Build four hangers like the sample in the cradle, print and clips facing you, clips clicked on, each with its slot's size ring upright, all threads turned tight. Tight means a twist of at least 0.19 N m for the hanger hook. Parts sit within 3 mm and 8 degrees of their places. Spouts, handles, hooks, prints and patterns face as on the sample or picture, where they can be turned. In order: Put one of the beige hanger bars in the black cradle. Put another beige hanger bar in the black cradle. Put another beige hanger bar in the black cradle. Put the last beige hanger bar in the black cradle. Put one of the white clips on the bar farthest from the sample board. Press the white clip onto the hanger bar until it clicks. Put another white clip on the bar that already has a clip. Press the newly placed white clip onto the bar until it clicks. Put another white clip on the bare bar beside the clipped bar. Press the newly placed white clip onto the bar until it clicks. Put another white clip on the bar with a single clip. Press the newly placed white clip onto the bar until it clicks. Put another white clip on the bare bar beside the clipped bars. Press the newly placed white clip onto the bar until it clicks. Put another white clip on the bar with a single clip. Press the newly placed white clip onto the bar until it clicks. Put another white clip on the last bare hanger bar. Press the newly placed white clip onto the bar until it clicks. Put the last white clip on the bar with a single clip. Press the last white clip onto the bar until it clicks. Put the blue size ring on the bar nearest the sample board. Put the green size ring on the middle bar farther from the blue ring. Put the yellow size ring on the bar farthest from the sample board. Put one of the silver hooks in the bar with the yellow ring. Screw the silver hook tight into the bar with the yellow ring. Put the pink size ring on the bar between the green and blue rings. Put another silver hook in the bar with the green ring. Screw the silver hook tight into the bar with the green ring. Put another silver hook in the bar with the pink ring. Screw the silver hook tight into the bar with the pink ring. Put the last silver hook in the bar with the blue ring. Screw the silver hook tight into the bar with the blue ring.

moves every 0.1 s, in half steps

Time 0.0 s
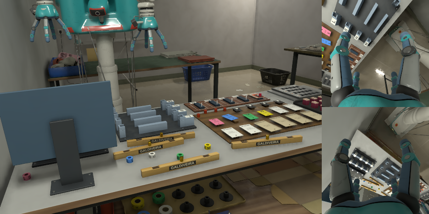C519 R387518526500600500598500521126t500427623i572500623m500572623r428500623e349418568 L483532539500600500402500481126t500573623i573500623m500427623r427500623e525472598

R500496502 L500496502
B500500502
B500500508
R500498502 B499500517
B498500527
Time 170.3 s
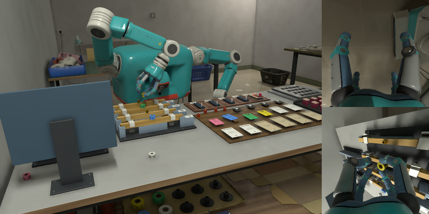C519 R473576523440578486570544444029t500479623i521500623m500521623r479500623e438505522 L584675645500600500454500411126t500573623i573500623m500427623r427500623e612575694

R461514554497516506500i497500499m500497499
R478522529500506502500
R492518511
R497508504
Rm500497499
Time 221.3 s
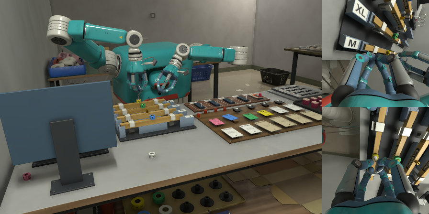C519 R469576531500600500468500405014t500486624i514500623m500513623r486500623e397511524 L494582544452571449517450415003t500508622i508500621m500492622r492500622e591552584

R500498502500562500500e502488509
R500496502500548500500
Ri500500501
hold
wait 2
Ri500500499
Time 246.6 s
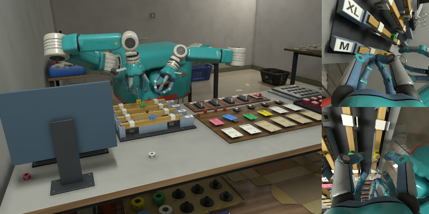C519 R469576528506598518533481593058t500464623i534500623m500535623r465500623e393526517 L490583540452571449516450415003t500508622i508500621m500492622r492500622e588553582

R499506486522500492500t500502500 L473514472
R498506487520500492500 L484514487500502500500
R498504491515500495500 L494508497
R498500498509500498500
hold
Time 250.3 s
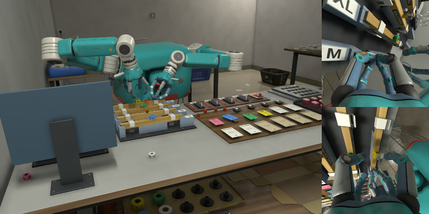C519 R468577527511594531532467589052t500465623i534500623m500530622r465500623e389529518 L487588537451570448517449416000t500508622i506500620m500494620r492500622e584558580

R459496490m500506501
R464498477
R476498465m500503500
R489496459 Lt500498499
R507496461m500496499e516496491
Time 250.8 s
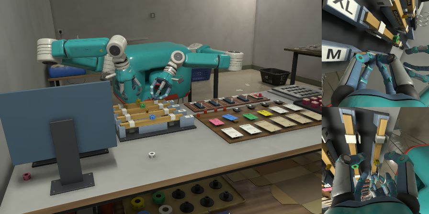C519 R461577521511594531532467589064t500465623i534500623m500543624r465500623e384531521 L487588537451570448517449416000t500508622i506500620m500494620r492500622e584558580

R523498466m500493498 Le500502500
R537496478m500491498
R542496494m500491498
R538498513m500494499
R529500528m500498500
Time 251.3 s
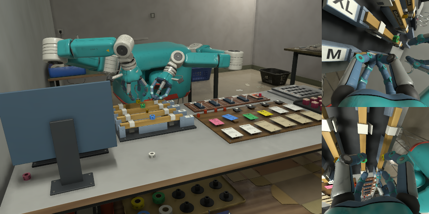C519 R469577518511594531531467589052t500465623i534500623m500531621r465500623e392530516 L487588537451570448517449416000t500508622i506500620m500494620r491500622e584557580

R511498537m500501501
R495498540m500503502
R477498534m500505502
R465500522m500506502
R460498505m500506501
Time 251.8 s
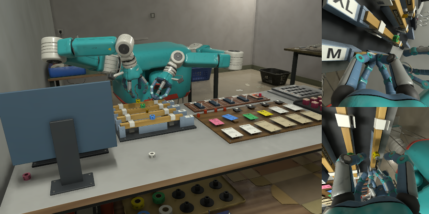C519 R467577527511594531532467589053t500465623i534500623m500532623r465500623e389529518 L487588537451570448517449416000t500508622i506500620m500494620r491500622e584557580

R459498490m500505501
R466498475
R478498463m500502500
R494496458
R510498459m500495499
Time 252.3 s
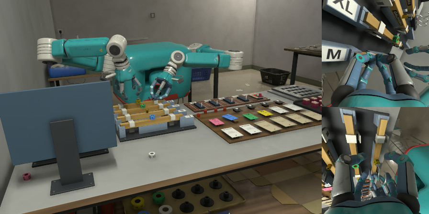C519 R461577521511594531532467589064t500465623i534500623m500543625r465500623e384530521 L487588537451570448517449416000t500508622i506500620m500494620r491500622e584557580

R524498470m500492498
R534496480m500490498e534494482
R536496492m500491498
R528494505t500504500i496500500r504500500
R511472506t500512500i488500500m500493501r512500500
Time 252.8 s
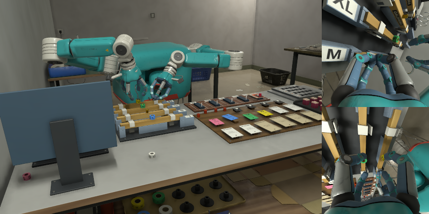C519 R468576518511594532531467589051t500466623i534500623m500530622r466500623e391530517 L487588537451570448517449416000t500508622i506500620m500494620r491500622e584557580

R501448506498506502500t500512500i488500500m500491501 L500518502
R499454516490538510500t500511500i489500500m500490501r511500500 L502506502
R500474533485570517500t500505500i494500500m500496500r505500500 L502490502
R500484543482584521500t500501500i499500500m500498500e497466518 L507474507
R502486543479590523500t500504498i493500497m500494498r506500498e512462512 L514462515
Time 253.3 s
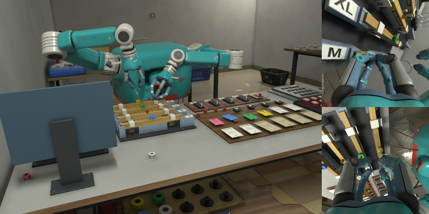C519 R468568523510598517568480571029t500479623i521500623m500522623r478500623e391523520 L488586537452571449516450415002t500508622i508500621m500492622r492500622e585555580

R504486543479590525500t500501500i499500500m500498500r502500500e527458507 L523470527
R502488541481584523500t500504499i494500498m500495498r506500498e536460503 L529482532r504500499
R501490525489554514500t500508497i488500495m500489495r511500495e526472503 L525492529
R500496510495522503500t500499501i502500501m500501501r499500501e510490502 L516494521
L508496510i498500499r504500498
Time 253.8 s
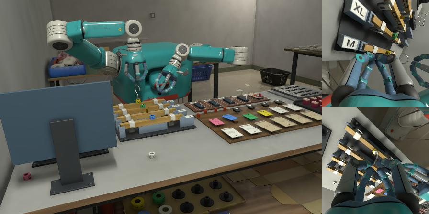C519 R469565531500600500597500523015t500486621i512500620m500514620r487500620e396515521 L494582544451571449516450415002t500508623i508500621m500492622r492500622e591553584

hold
hold
Rt500499500 L498498502
Rr499500500
hold
Li497500499r504500498
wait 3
Lt500497499
hold
Lm500503499
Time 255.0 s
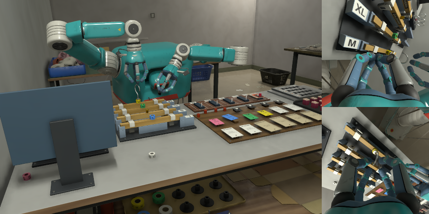C519 R469566531501600500597499523026t500480623i520500623m500519623r480500623e396516521 L494581544451571449516450415002t500508623i508500622m500492622r492500622e591552584

R500498500500514500500
R500498502502538500500
R500498502502554500500
R500496502500560502500 Li497500499
R500512502500548500500
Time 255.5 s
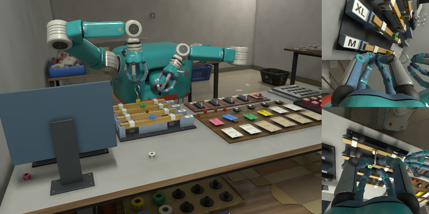C519 R469566531500600500599500484026t500480623i520500623m500519623r480500623e397515521 L494581544451571449516450415002t500508623i508500622m500492622r492500622e591552584

R500542502
R498548500500492500500
R498526502500464500500e501508494
R500504502500438500500e500504498
R500496502498416500500
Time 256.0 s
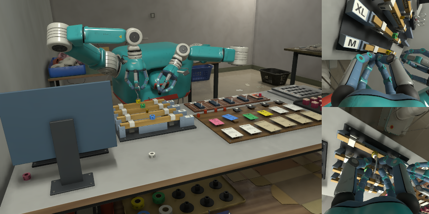C519 R469573531500600501599500511026t500480623i520500623m500520623r480500623e397517520 L494582544451571449516450415002t500508623i507500622m500492622r492500622e591552584

R500498502498402500500
R500498502500398500500
R498498502500400500500e501508494 Lt500496498
R500496500500400500500
R500498502500400500500 Lm500504498
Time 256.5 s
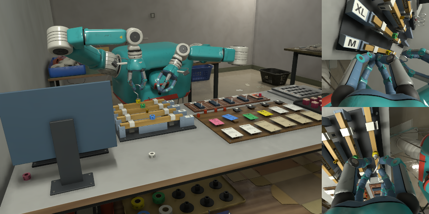C519 R469573531500600501552500586026t500480623i520500623m500520623r480500623e397520518 L494581544451571449516450415002t500508623i507500622m500492622r492500622e591552584

R500498502500400498500
R498498502500398498500e499512496
R498498502498400500500
R500496502498408500500
R500498502500424500500
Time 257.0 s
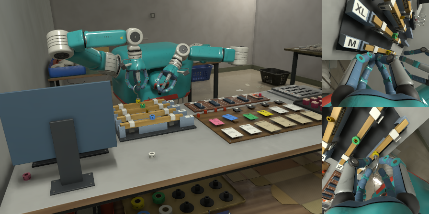C519 R469573531500600500467500594026t500480623i520500623m500520623r480500623e398524516 L494581544451571449516450415002t500508623i507500622m500492622r492500622e591552584

R500498500500444500500e502502498
R500498502500460500500
R500496502500472500500
R498498502500482500500
R500498502500506500500
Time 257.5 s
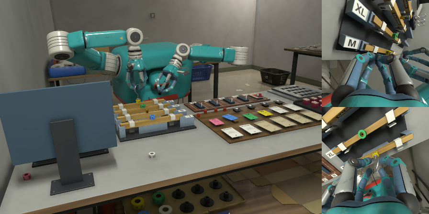C519 R469573530500600501441499581026t500480623i520500623m500520623r480500623e398524516 L494581544451571449516450415002t500508623i507500622m500492622r492500622e591552584

R500498502500538500500
R500496502500568500500
R498496500500590500500
R500498502500604500500e496484509
R500498502500608500500
